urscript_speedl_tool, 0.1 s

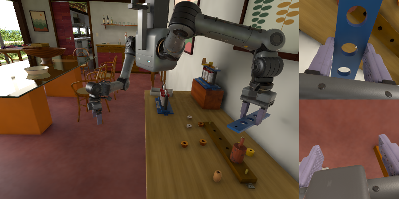R -320 520 857, 0 100 0, -56 0 83, 94. L 415 297 530, 7 100 5, -54 0 84, 47. Base. Camera 1303, 1 40 92, 100 -4 0

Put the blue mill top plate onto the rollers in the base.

speedl(in_tool([0.000, 0.000, 0.000, 0.00, 0.00, 0.00]), a=5) # right
rq_move(0) # right
speedl(in_tool([0.000, 0.000, 0.000, 0.00, 0.00, 0.00]), a=5) # left
rq_move(161) # left
set_base([0.095, -0.122, 0.24])
